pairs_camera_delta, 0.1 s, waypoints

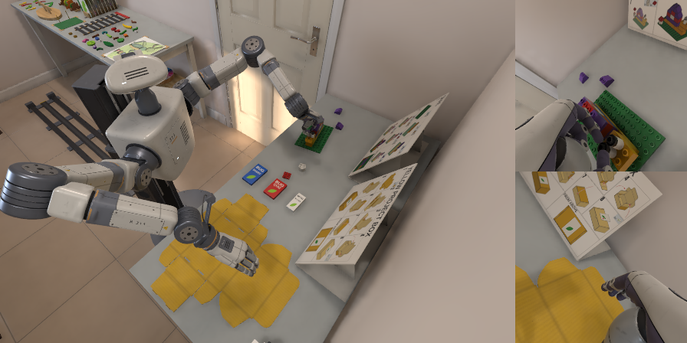R -64 260 819, 2 62 78, 97 17 -16, 96, tips 15 -12 123, 21 106 124, 4 106 125, -13 107 122, -28 104 102. L 234 -180 1222, 2 63 77, -69 56 -45, 4, tips 18 -33 107, 19 -59 108, 7 -45 63, -10 -42 56, -22 -42 51. Base. Camera 930, -2 -63 -78

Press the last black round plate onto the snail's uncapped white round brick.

R: position x=+0 y=+0 z=+0 | L: position x=+0 y=+1 z=+2 rotation rx=-0.5 ry=-0.3 rz=-0.5 grip=-3 thumb thumb_x=+1 thumb_y=-4 thumb_z=-2 index index_x=+1 index_y=+5 index_z=-2 middle middle_x=+0 middle_y=+0 middle_z=+0 ring ring_x=+0 ring_y=+1 ring_z=+1 little little_x=+0 little_y=+0 little_z=+0 | base forward=+0 left=+0 turn_left=+0.0
